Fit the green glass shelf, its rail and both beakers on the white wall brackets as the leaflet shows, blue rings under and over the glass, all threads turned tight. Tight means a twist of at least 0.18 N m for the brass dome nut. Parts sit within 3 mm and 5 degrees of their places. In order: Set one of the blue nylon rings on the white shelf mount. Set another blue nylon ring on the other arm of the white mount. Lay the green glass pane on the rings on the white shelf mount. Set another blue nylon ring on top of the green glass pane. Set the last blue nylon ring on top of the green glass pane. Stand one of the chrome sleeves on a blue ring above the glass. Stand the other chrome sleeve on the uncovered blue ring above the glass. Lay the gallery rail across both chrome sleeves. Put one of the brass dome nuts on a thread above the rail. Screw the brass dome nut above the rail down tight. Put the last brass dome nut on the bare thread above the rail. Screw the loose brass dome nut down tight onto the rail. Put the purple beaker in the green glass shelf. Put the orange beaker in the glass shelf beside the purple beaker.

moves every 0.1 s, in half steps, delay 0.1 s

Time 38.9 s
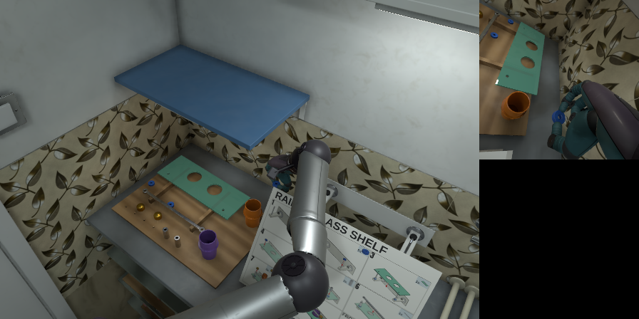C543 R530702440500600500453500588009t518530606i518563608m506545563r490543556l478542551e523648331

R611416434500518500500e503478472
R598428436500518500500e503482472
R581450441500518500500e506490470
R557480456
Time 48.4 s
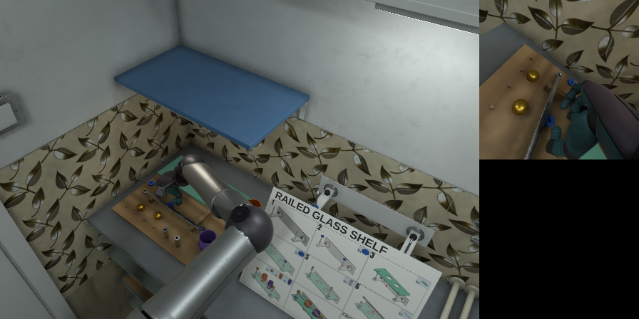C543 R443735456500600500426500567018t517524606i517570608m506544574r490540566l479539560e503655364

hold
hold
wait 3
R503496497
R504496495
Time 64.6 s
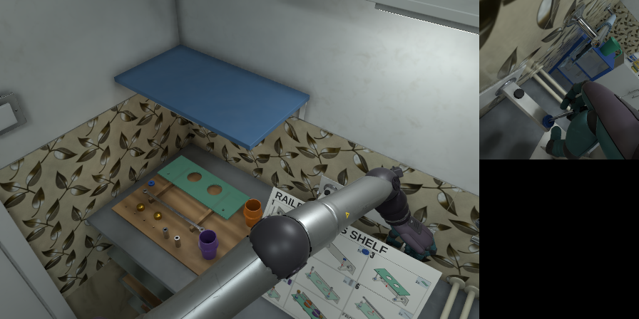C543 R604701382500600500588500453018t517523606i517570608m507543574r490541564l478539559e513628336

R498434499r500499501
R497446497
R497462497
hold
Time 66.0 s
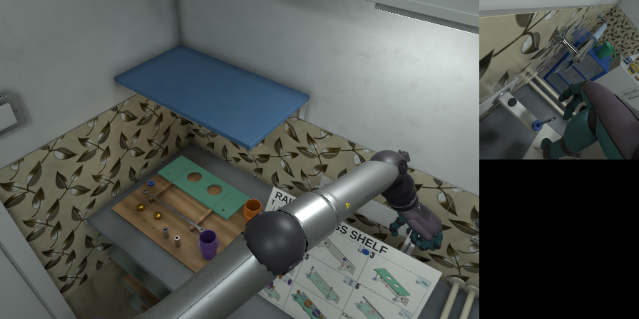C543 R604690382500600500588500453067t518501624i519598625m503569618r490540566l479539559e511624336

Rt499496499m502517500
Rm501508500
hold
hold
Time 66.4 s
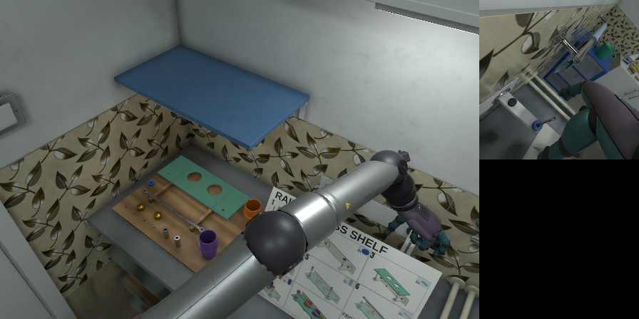C543 R604690382500600500588500453096t516489623i523604625m506606625r490540566l479539559e511624336

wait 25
R489490507t500504502i500498501m500497500
R478482516501502498500t500518502i500488501m500488500
R459470526503502499500
R440458535503502497500t500512500i500490500m500489500e470464501
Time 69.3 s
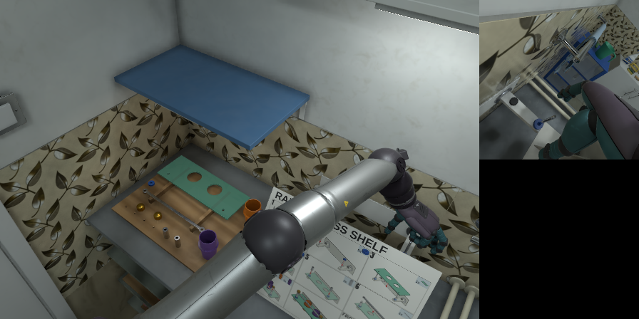C543 R602689384500600501588500453083t515499625i523596626m506599625r490540566l479539559e510624336

R416442537505502497500t500508499i500491499m500488500
R392432540506502496500i500491500m500488500
R376428536508502496500t500505500i500501500m500499500
R366430529508502496500t500510500i500499500m500499500r500501498l500500498
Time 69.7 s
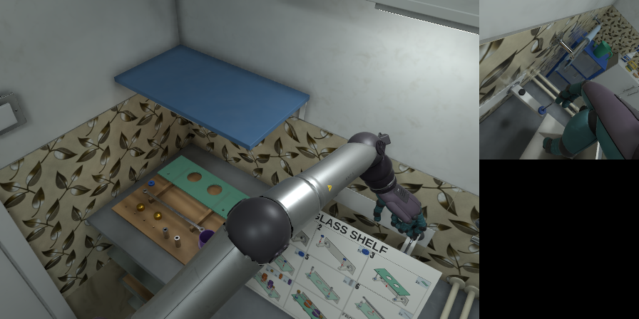C543 R590680390502600503588500452060t515510624i523585626m506585625r490540566l479539559e504616335

R360436522507500498500t500501500m500498499r500500501l501500500
R357442517507496498500t500503500i500495500m500494500r500500499l500500499
R351452515507494498500t500496500m500497500r500500501l500500501e418430462
R349460515507492498500
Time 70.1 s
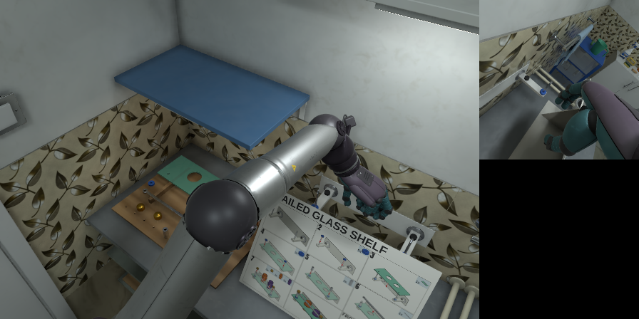C543 R569671394504600507588500452054t515514624i523584626m506583625r490540565l479539559e491602332

R348470514507488498500
R347478516507486498500
R346490518508484496500
R348500520508482496500
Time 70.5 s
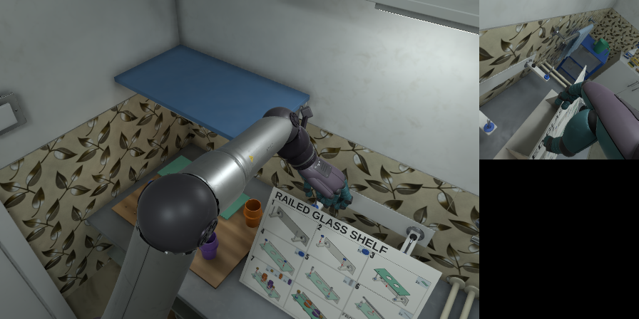C543 R546666397505599512591500458056t515512624i523582626m506582625r490540566l478539559e478593325

R348510525508480496500
R351518528509478499500
R354528531509478499500e460484482
R357536536511478499500
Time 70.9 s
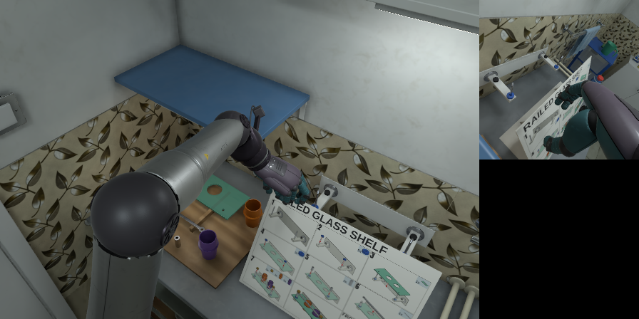C543 R523668402506598516595500468056t515512624i523582626m506582625r490540566l478539559e466588321

R361544544511478497500
R365550550511478497500
R371558556511480497500
R378564562511482499500
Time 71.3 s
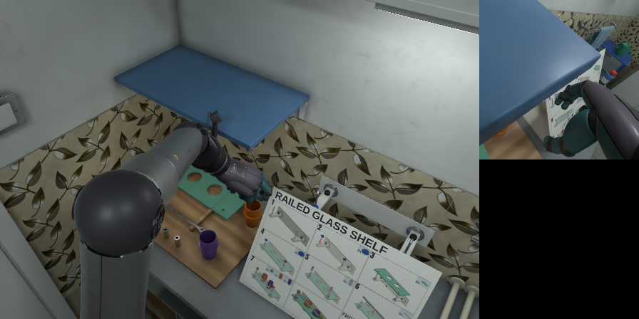C543 R501675409505597523598500479056t515512624i523582626m506582625r490540566l478539559e462586321

R386568569511484499500
R392572576513488500500e514534585
R400576583513492498500e513544599
R406576591513496498500e509554611
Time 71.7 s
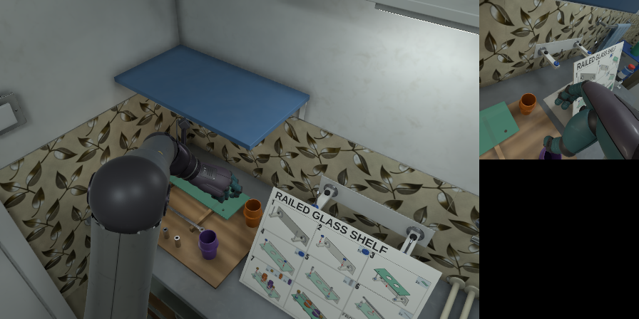C543 R484685420504596528599500486056t515512624i523582626m506582625r490540566l478539559e463589330

R416578598513502498500
R426578606515508499500
R439576612515516499500
R450574618515524499500
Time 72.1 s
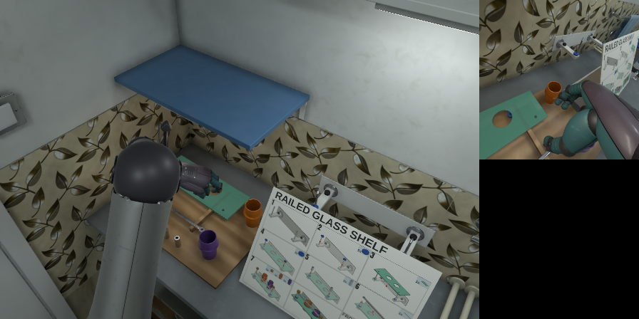C543 R471697436505594535599500485056t515512624i523582626m506582625r490540566l478539559e464598348

R463568623514534496500
R476564623514542496500e456630624
R488558616512546496500e454640613
R500552606512548496500e449648603
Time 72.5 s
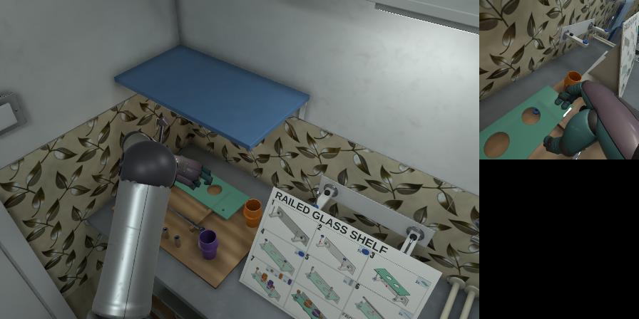C543 R466708456513591539595500468056t515512624i523582626m506582625r490540566l478539559e458615368

R507552591510550495500e445656587
R511552580508548494500
R514562559508542496500
R513572542505532497500
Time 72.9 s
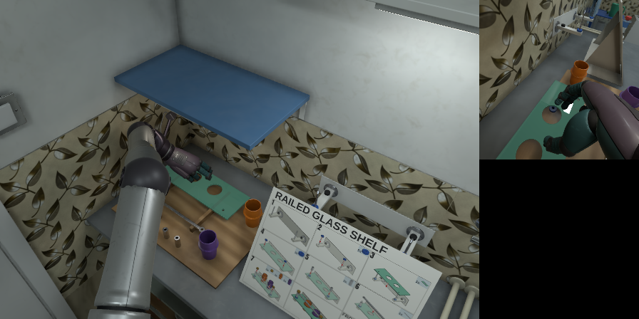C543 R467716471526589538583500444056t515512624i523582626m506582625r490540566l478539559e451638383

R511568525505520497500
R507554511
R503532503503504499500
R501516498
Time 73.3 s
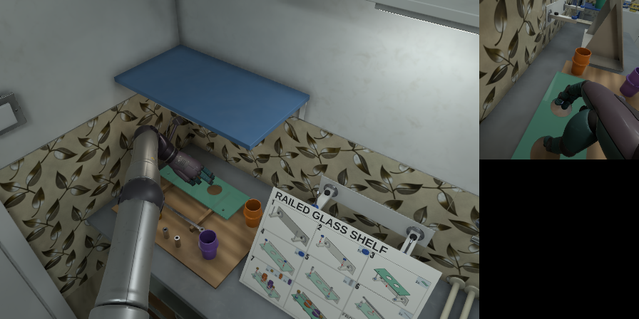C543 R469726475531588536576500435056t515512624i523582626m506582625r490540566l478539559e444658388

hold
hold
hold
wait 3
R502496494
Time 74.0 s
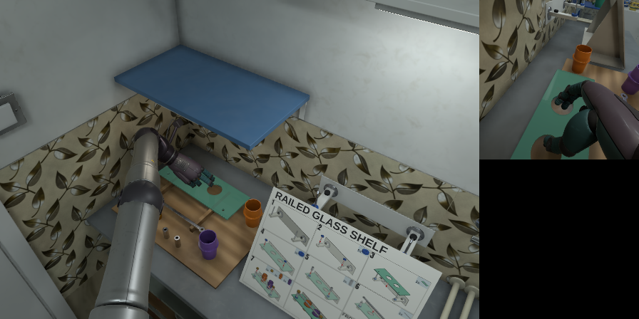C543 R469728476531588537576500435056t515512624i523582626m506582625r490540566l478539559e443661388

R504496495
hold
hold
hold
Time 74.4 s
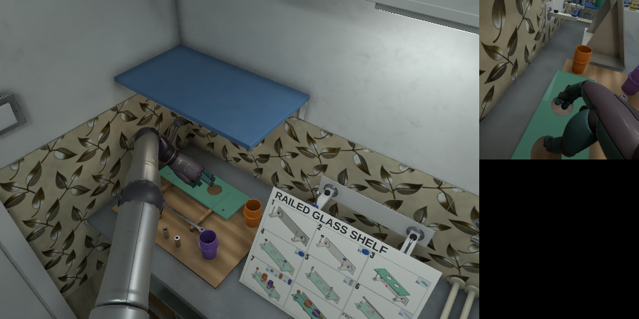C543 R469727475531588537576500435056t515512624i523582626m506582625r490540566l478539559e444660388

R500506494
R501512492
R501522492
R500528494
R499532496
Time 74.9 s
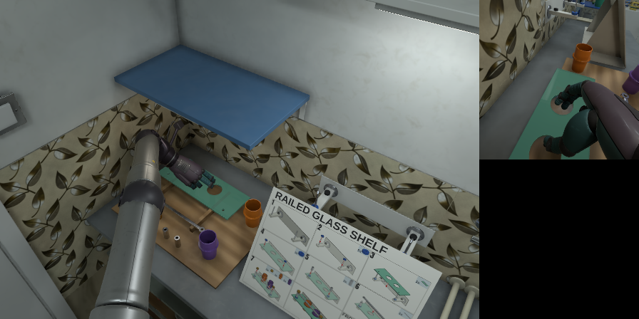C543 R469730475531588537576500435056t515512624i523582626m506582625r490540566l478539559e444660388

R499530496
R501524496
R501518496
R501510496
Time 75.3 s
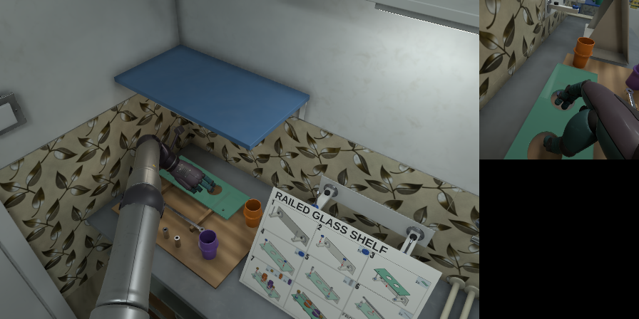C543 R469734475531588537576500435056t515512624i523582626m506582625r490540566l478539559e444664389

hold
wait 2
Rt500505500i500496500m500495500
hold
Ri500495500m500495500
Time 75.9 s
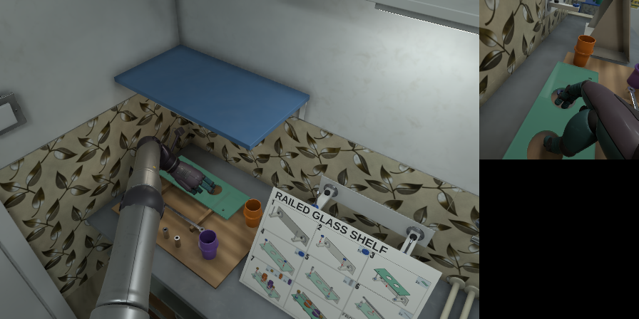C543 R469736475531588537576500435054t515512624i523582626m506581625r490540566l478539559e443665389

Rt500504500i500495500m500495500
Rt500504500i501494500m500495500
Ri500494500m500495500
Rt500504500i500498500m500495500
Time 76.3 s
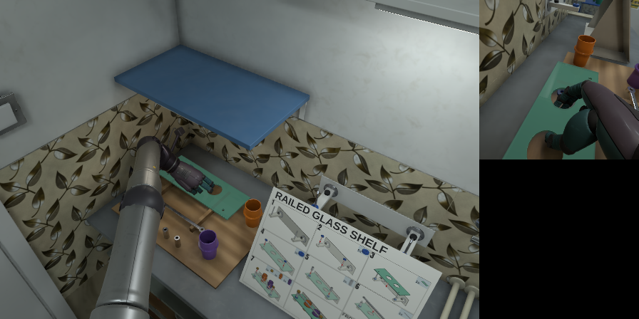C543 R469736475531588537576500435042t515518624i523575626m506574625r490540566l478539559e443665389

Rt500499500m500495500
Rt500506499i500494499m500497499
Rt501520496i499487497m500492497r500500498l501500498
Rt502532490i498481495m500487494r500500497
Rt503535488i498480494m500485494l501501497
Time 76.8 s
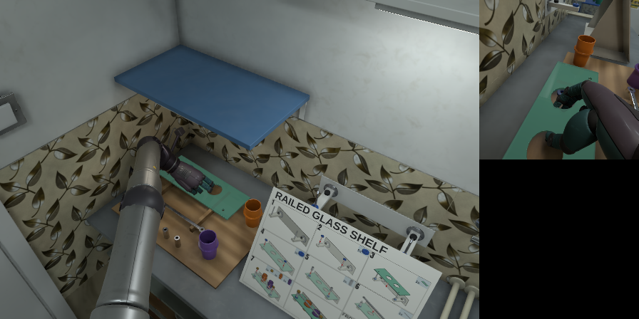C543 R470736475531588537576500435037t515519624i524573626m506570625r490540565l479539559e443665389

R499494496t503535488i498478494m499485494r500500497
R499488496r500500497l501500498
R499478496l500500498
R501466496m500486495r500500497l500500498
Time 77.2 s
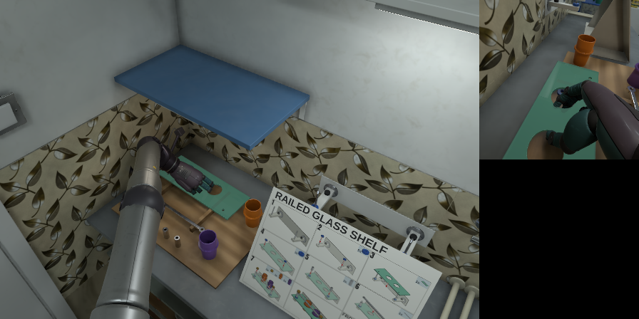C543 R469736475531588537576500435035t515521624i524573626m506569624r490540561l479540556e443665389

R501458496
R500456494t505535488r500501497l500501498
R500464494
Rt508535488l500501498
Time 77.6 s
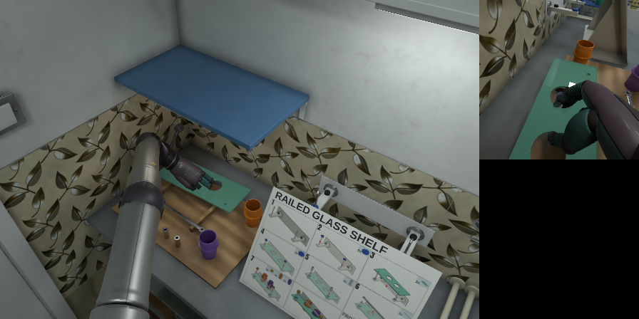C543 R469731475531588537576500435034t512521624i524572626m506568624r490540559l479540553e444661388

Rr499501499
hold
R499492496
Rr500501499l500501499
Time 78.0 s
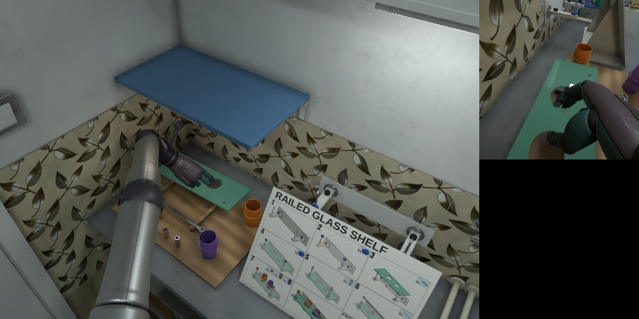C543 R469729475531588537576500435034t514521624i524572626m506568624r490542557l478541552e444659388

hold
hold
R492484497
R483472501500496500500t507536487
R469452498499488502500
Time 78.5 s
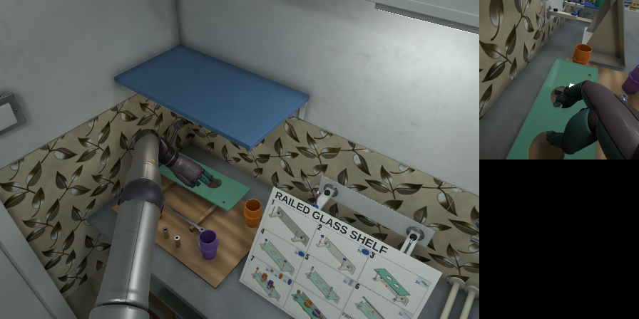C543 R469728475531588537576500435034t514521624i524572626m506568624r490542556l478542551e444659388

R458438492499478502500e507424485
R452426480501466503500e521384475
R448420466502456501500e529360459
R450416449502450501500
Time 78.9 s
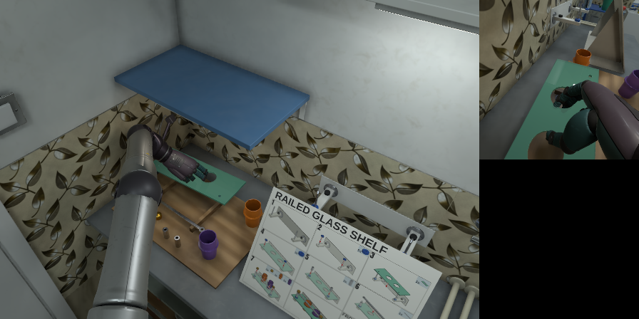C543 R464721475527588539582500442034t515521624i524573626m506568624r490542556l478542551e445649386

R457416435499448502500
R467412417499448502500
R478408402499448502500
R491402389499452502500
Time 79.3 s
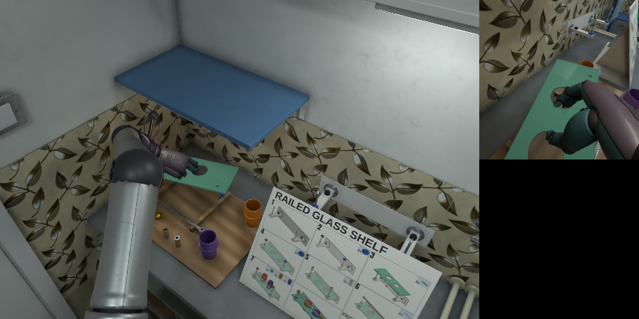C543 R456709467515588546594501466034t515521624i524573626m506568624r490542556l478542551e450625377

R507400380499458502500e542368369
R522402377499468502500e538382363
R540404376499476502500t507536487i497478494m499488496r500501500e531396358
R555408381
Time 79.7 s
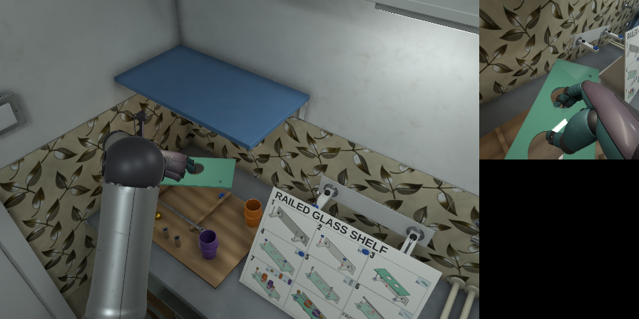C543 R455695451503587548599502489034t515521624i524573626m506568624r490542556l478542551e456604357

R567410383
R581416390499504502500
R590420395499510502500
R602428404499516502500
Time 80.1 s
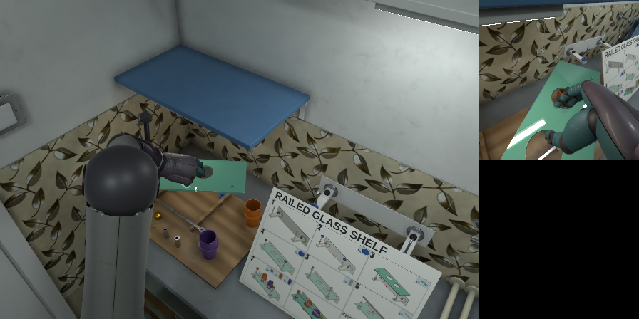C543 R464681433500587549600503495034t517521624i524573626m505567625r490543556l478542551e458590335

R610432410500520500500
R620438418500524500500
R627444424500526500500
R632450433499528502500
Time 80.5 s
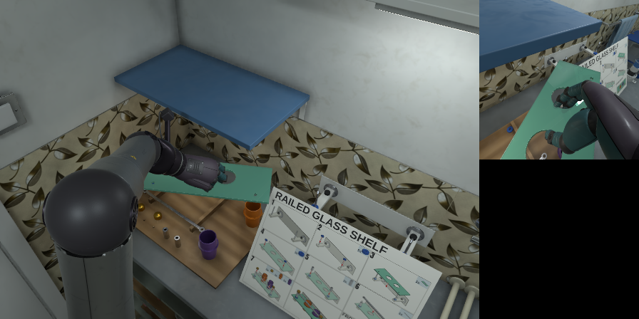C543 R481671420504587549599504486034t517521624i524573626m505567625r490543556l478542551e454585318

R638456441499530502500
R642462449500532500500t504536487
R647470457500532500500
R649478464500532500500
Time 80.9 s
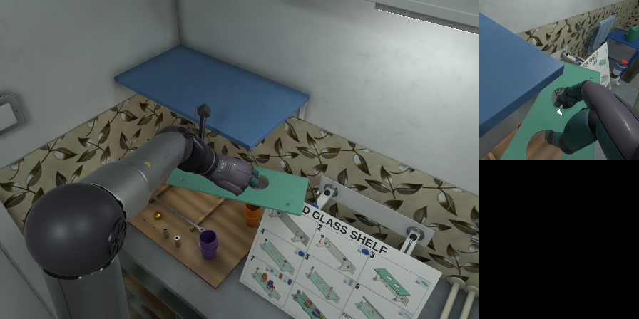C543 R502664411510587547596504471034t517521624i524573626m505567625r490543556l478542551e453583313

R651484471500530500500e550512527
R653490478500530500500
R654496482500528500500
R653504490502528501500
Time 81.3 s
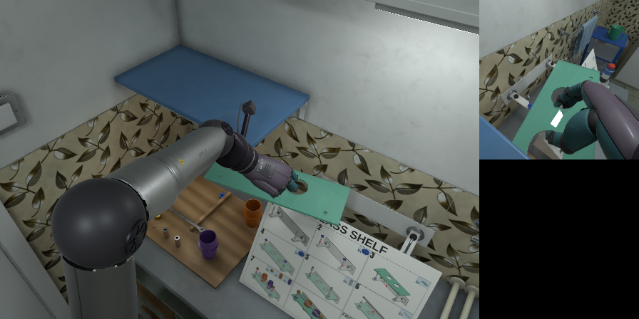C543 R525662406518588545590505456034t516521624i524573626m505567625r490543556l478542551e460585316

R653510497502526501500
R651518504502524501500
R650526511500520500500
R647534516501518498500
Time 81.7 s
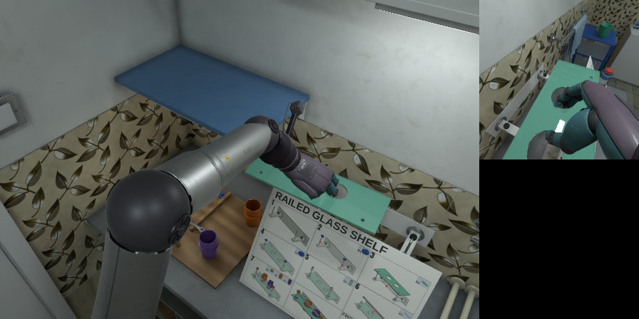C543 R549664406523588543582506444034t516521624i524573626m505567625r490543556l478542551e471590324

R643544521501516498500
R637556525501514498500e597584564
R628566528
R603576526502506501500t504535487m501488495
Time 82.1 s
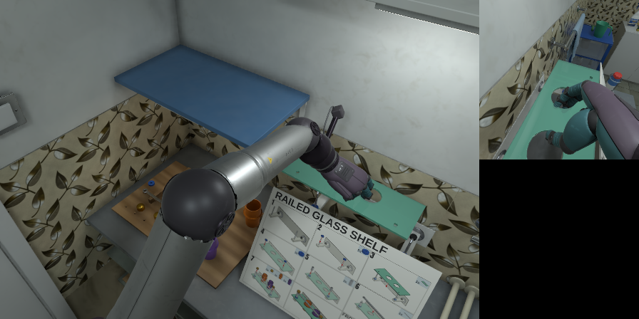C543 R571670409527588540577506436034t516521624i524573626m505567625r490543556l478542551e485600335

R573578520
R540566511
R517548506
R504526501501500498500
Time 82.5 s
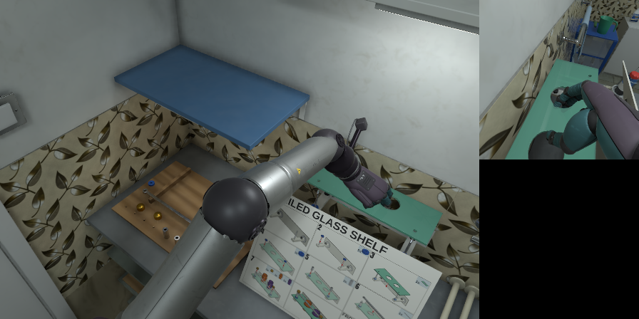C543 R586683413527588540575506434034t514521624i524573626m507568625r490543556l478542551e496612341

hold
hold
hold
hold
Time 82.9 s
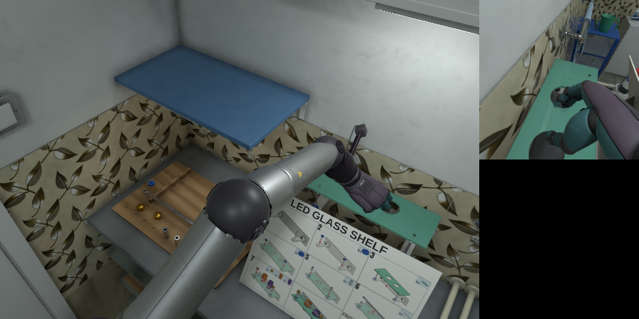C543 R586686413528587540575506434034t514521624i524573626m507568625r490543556l478542551e496613343

R499496497
hold
Rt507535488
R498496499
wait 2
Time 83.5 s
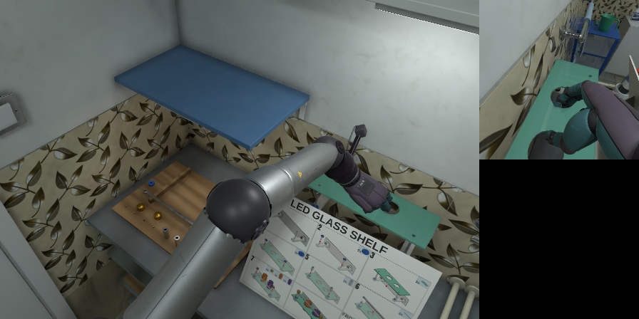C543 R586687413528587540575506434034t516521624i524573626m507568625r490543556l478542551e497613343

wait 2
R497502495499498497500
R496508494499496497500
R496508494499494497500
R496504494
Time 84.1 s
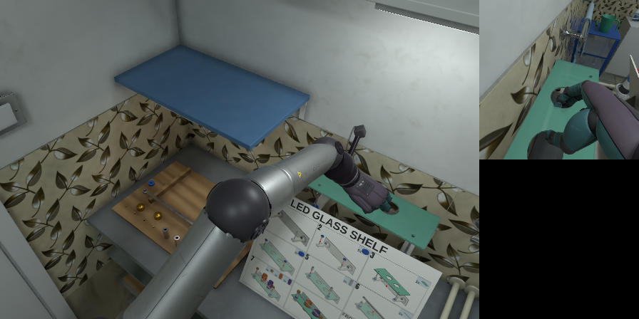C543 R586687413528587540576505435034t516521624i524573626m507568625r490543556l478542551e496613343

R497500495
R499498496500500500500
hold
hold
hold
